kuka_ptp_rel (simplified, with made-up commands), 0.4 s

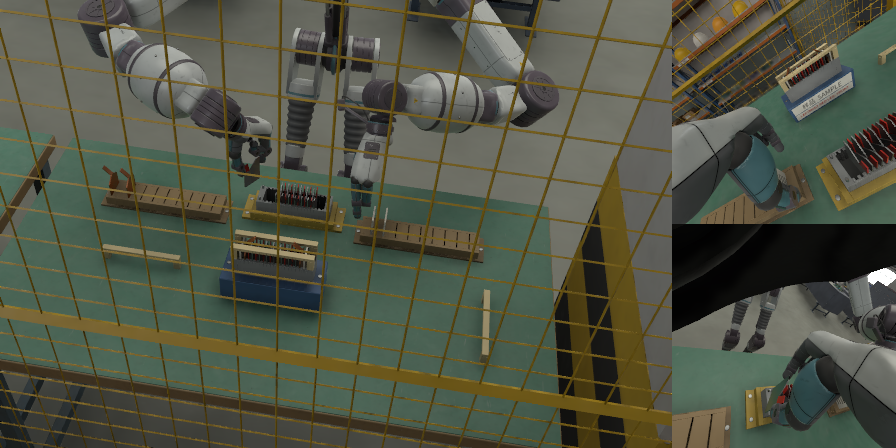R joints 92 41 -78 96 115 -93 -91, 602 -111 159, 1 2 -100, -83 56 0, 29, tips 22 24 153, 22 91 155, 9 56 80. L joints 59 48 -50 126 32 -87 58, 626 157 112, -1 -1 -100, -100 1 1, 43, tips 21 -15 153, 22 -101 155, 9 -54 93. Torso joints 510. Base. Camera 2002 209 1420, -70 -5 -71, -14 99 6

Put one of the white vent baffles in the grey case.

R: PTP_REL {A1 3.98, A2 -8.99, A3 -5.96, A4 -4.03, A5 0.01, A6 -9.41, A7 -17.31}
R: GRIP(13.4)
L: PTP_REL {A1 -0.99, A2 3.13, A3 1.14, A4 -0.67, A5 1.35, A6 3.04, A7 -1.67}
L: GRIP(42.5)
SET_torso({t1 0.9})
